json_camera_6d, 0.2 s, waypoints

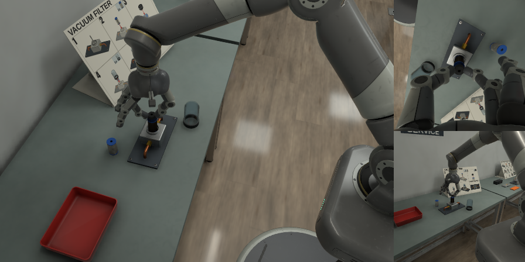R -138 -56 1062, -5 62 78, -99 6 -12, 18, tips 0 -22 175, 30 95 176, 0 19 178, -30 100 175. Camera 936, 5 -62 -78
{"arm": {"position": [-0.138, -0.056, 1.062], "rotation": [0.123, 0.780, -0.614, -0.991, 0.065, -0.116], "gripper": 0.018, "thumb": [0.000, -0.022, 0.175], "index": [0.030, 0.095, 0.176], "middle": [0.000, 0.019, 0.178], "ring": [-0.030, 0.100, 0.175]}}

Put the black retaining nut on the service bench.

{"arm": {"position": [-0.137, -0.060, 1.057], "rotation": [0.156, 0.777, -0.610, -0.986, 0.090, -0.137], "gripper": 0.004, "thumb": [0.000, -0.010, 0.171], "index": [0.030, 0.095, 0.176], "middle": [0.000, 0.001, 0.170], "ring": [-0.030, 0.099, 0.175]}}
